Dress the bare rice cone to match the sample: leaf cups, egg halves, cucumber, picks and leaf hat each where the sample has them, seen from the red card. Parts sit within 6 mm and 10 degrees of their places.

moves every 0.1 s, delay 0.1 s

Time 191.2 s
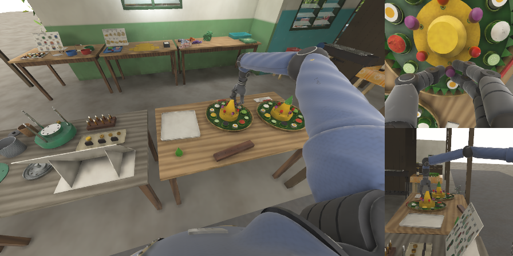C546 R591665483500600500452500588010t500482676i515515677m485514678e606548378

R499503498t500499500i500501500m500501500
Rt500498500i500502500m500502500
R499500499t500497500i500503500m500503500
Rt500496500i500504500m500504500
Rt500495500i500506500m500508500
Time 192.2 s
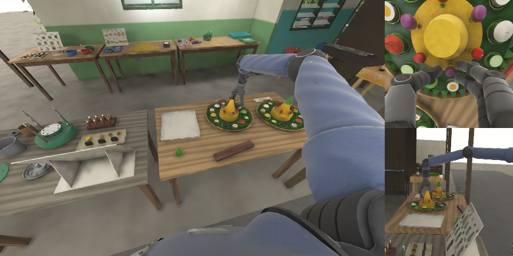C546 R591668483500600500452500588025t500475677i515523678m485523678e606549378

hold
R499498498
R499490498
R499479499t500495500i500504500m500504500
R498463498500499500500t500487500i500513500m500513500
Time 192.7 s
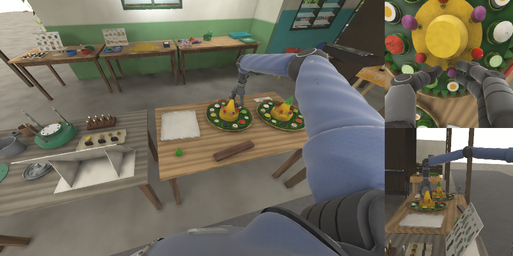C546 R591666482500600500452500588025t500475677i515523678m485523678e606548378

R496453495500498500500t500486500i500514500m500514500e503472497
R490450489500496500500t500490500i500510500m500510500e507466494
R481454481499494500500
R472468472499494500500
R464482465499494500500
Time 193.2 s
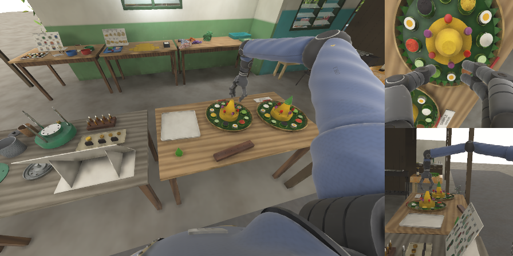C546 R587644479500600501448499585053t500461677i515537678m485537678e612533374

R459493461499494500500
R458498460499494500500e512493492
R457500459499494500500e508492494
R457500459499494501500e503485495
R457501459499494501500e500486497
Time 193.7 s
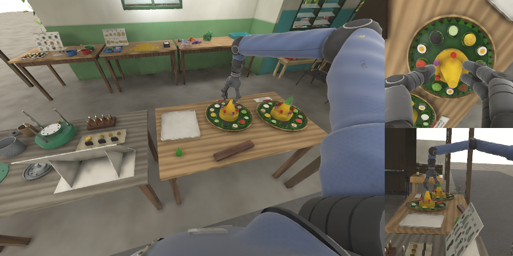C546 R567639459500600501439499579053t500461677i515537678m485537678e621527368

R457500459499494500500e498492499
R457501459499494500500e497497501
R457501459499494501500e496499502
R457500459499494501500e494498503
R457500459499494501500e490498505
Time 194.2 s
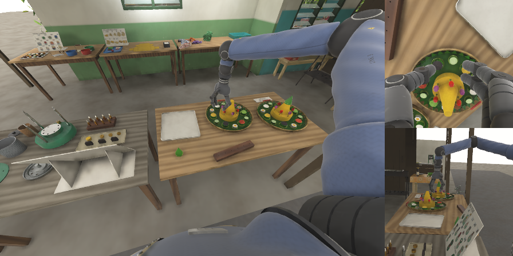C546 R544639438500600501430499572053t500461677i515537678m485537678e621522368

R457500460499495500500e488498506
R457501459499495500500e486499507
R457500459499494500500e483498508
R457499460499494501500e480498509
R458500460499494501500e477499510
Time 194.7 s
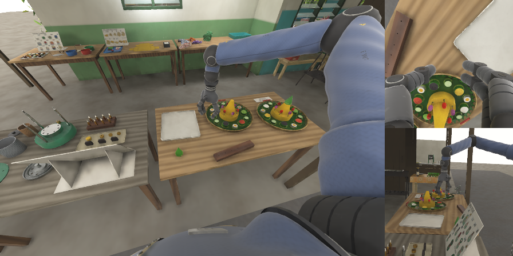C546 R522639417500600501423500564053t500461677i515537678m485537678e614520371

R458501459500494500500e476498510
R457500459500494500500e472498511
R457500459499494500500e471497511
R457500459499494501500e467495510
R458502460499494501500e460482507
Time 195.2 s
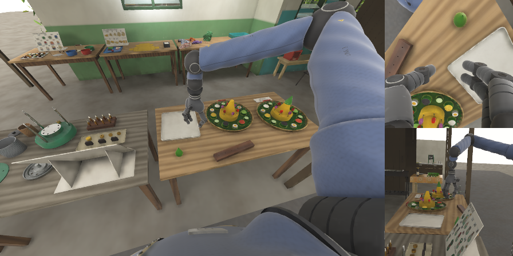C546 R499639396500600501417500555053t500461677i515537678m485537678e599519376

R461508463499494500500e458486508
R465517467500494500500e462501510
R473534474500494501500e469520512
R481546482499494501500e475530512
R488551488499494501500e482535511
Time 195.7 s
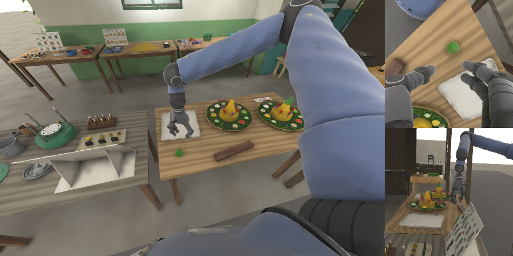C546 R481647378500600501411500546054t500461677i515537678m485537678e579517382

R493548493500495501500
R497537496501496501500e495532506
R499525498501497501500e502526504
R500512499500498500500
R500504499500499500500
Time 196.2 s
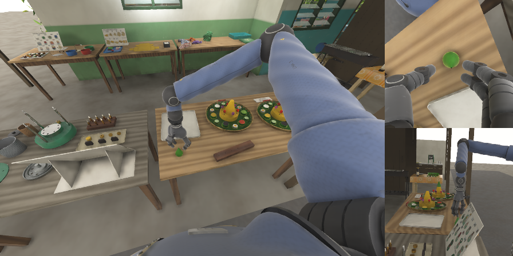C546 R477670375500600500407500538054t500461677i515537678m485537678e572535386

hold
hold
hold
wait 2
R499501500
hold
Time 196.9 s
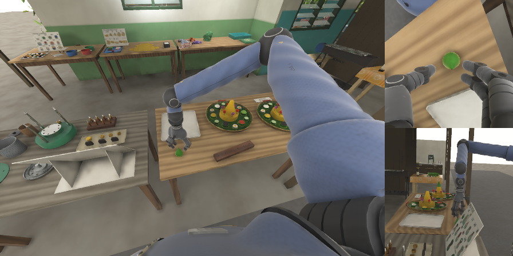C546 R477670375500600500407500537054t500461677i515537678m485537678e572535386

hold
hold
R497509499
R494519499
R495527499
R498529499
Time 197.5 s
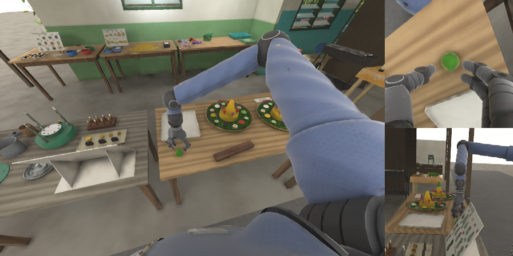C546 R476674375500600500407500537054t500461677i515537678m485537678e571538387

R500526499e497515502
R500520499t500504500i500496500m500495500
R499512498t500505500i500495500
R499506498t500505500m500495500
Rt500505500i500495500m500495500
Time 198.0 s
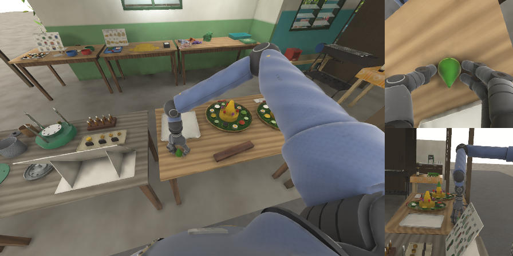C546 R476686375500600499407500537048t500464677i515535678m485534678e568547388

Rt500505500i500495500m500495500
Rt500500499m500499500
Rt500501499i500499500m500498499
Rt500506498i500497499m500495498
Rt500512498i500495499m500492498
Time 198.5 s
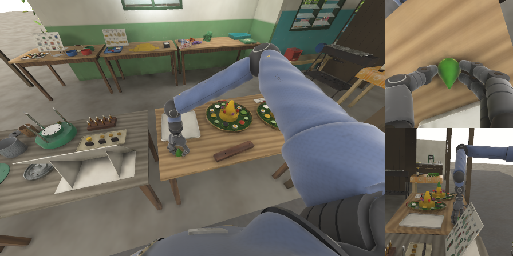C546 R476686375500600500407500537042t500466676i515530678m485531678e568547388

Rt500514497i500492498m500491498
hold
R500499499i500491498m500489498
R500491499m500489497
R500480500
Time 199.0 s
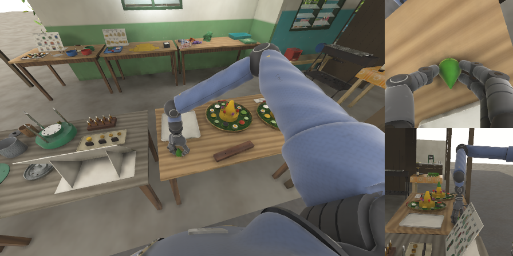C546 R476686375500600500407500537039t500469676i515529678m485531678e568547388

R502466502
R506457505e513467495
R513453512
R520455519
R528462527
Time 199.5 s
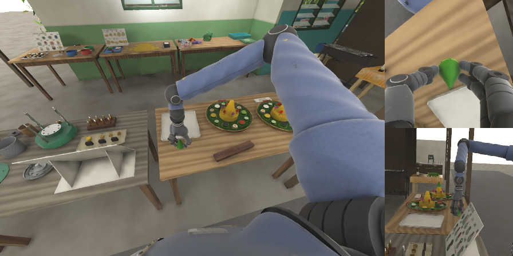C546 R480665379499600500407499537038t500469676i515529678m485530678e575533386

R534471532e536479489
R537479535e536483488
R538485537e534488488
R540492536e531496489
R540492538e530496489
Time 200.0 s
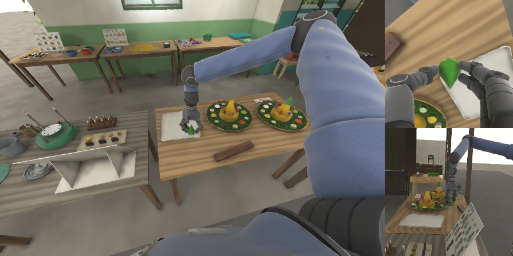C546 R499653397499600500407499537038t500469676i515529678m485530678e594524379

R540495537e528497489
R540495537e523498490
R540494538e522498490
R540494538e519498491
R541494538e517499492
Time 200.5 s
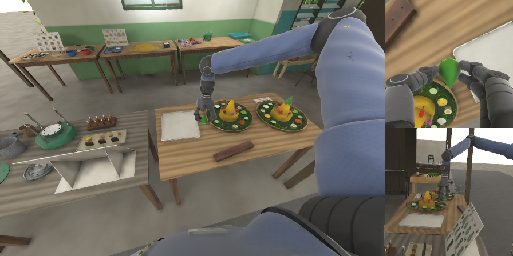C546 R521649418499600499407500537038t500469676i515529678m485530678e609522373

R541494538e514499493
R540494537e512499494
R540494538e508500496
R540494538e506499497
R540495538e503499498
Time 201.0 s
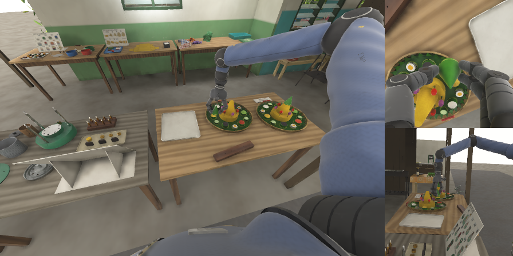C546 R543646439499600499407500537038t500469676i515529678m485530678e616522370

R539494537
R540494537
R540494537
R539494537e490502506
R537494535e487501507
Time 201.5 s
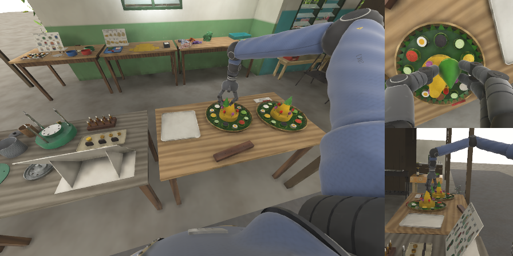C546 R565643459499600499407500537038t500469676i515529678m485530678e617522369

R533494531e487502507
R525496524
R516497516
R508498507
hold
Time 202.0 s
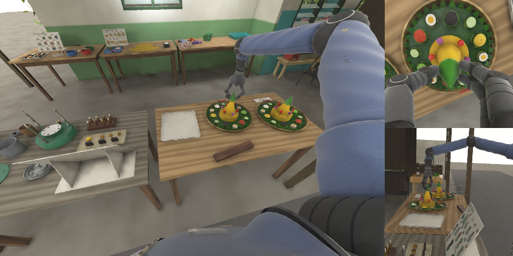C546 R579641473500600500407500537038t500469676i515529678m485530678e611523372

hold
hold
R499500499
hold
R499503499
R498509499
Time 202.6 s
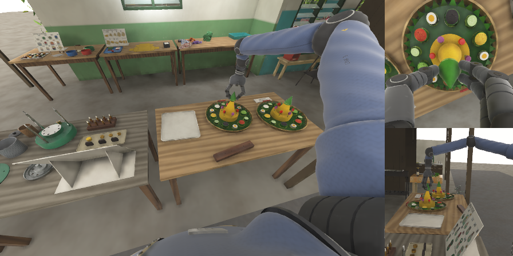C546 R579642473500600500407500537038t500469676i515529678m485530678e611524373

R498515499
R498519499e501518503
R499519499e502520503
R500516498e501517503
R499510499t500506499i500496499m500495499e500511502
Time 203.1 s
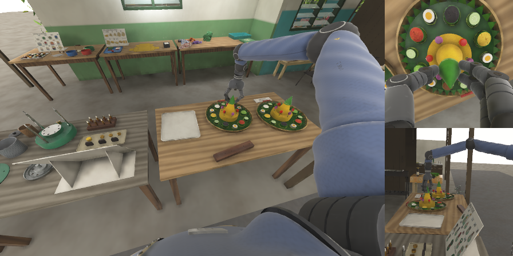C546 R579650473500600500407500537038t500469676i515529678m485530678e611530374

R499506499t500501500i500500501m500499500e499505501
Rt500498500i500502500m500502500
R500502499t500497500i500503500m500503500
Rt500496500i500504500m500504500
Rt500494500i500508500m500506500
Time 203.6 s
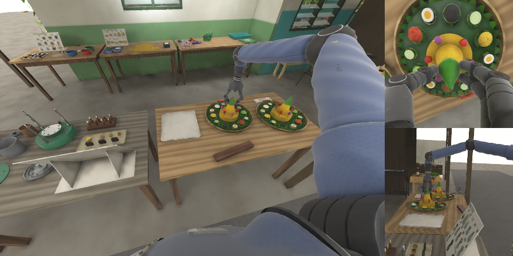C546 R579652473500600500407500537043t500466677i515531678m485533678e612532374

Ri500508500
Rt500497500m500503500
Ri500502500
R499495499i500499500
R499488499
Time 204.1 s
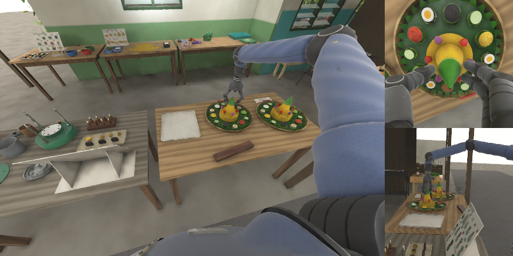C546 R579652473500600500407500537055t500461677i515539678m485538678e612532374

R499476499
R499465499
R499459498t500492500i500508500m500509500
R499461495t500483500i500517500m500517500
R498468485t500476500i500524500m500524500e507480492
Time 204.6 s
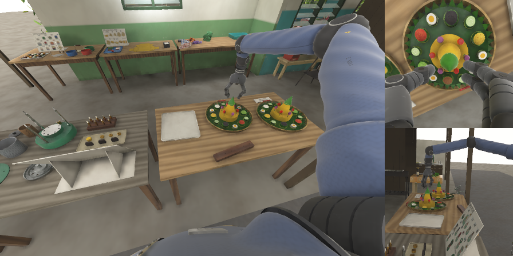C546 R579637473500600501407500537061t500457677i515541678m485541678e613525372

R496477471t500476500i500527500m500527500
R495483460t500475500i500524500m500528500
R495488452t500472500i500528500m500523500
R495492452t500478500i500517501m500517500e532494478
R495494456t500486499i500510500m500510499e526495481
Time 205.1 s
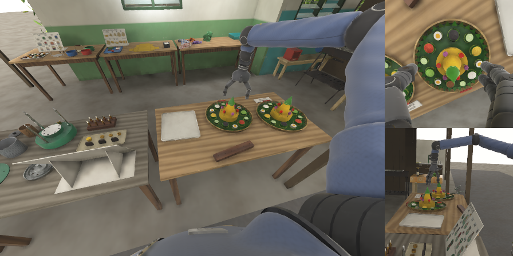C546 R577626455500600501407500537141t500417677i515581679m485580679e626517363

R495496464i500506499m500508499
R496498473
R497499483
hold
hold
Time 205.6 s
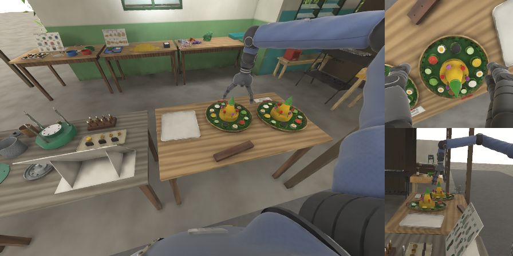C546 R575625441500600501407500537152t500408676i515590678m485591678e637516355

R499500499
hold
hold
hold
R499499498
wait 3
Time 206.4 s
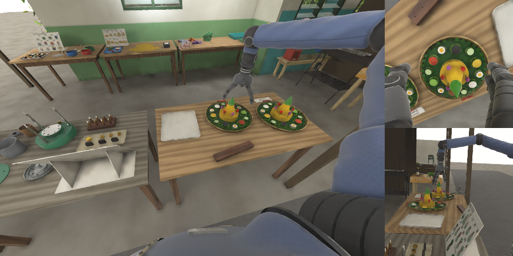C546 R575625441500600500407500537152t500408676i515590678m485591678e637516355

hold
hold
hold
hold
hold
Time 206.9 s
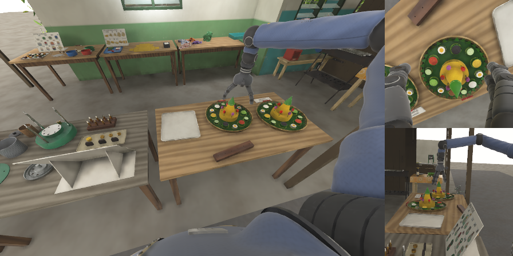C546 R575625441500600500407500537152t500408676i515590678m485591678e637516355

hold
hold
hold
hold
hold
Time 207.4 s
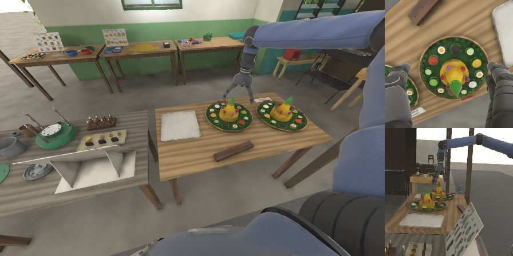C546 R575625441500600500407500537152t500408676i515590678m485591678e637516355

done
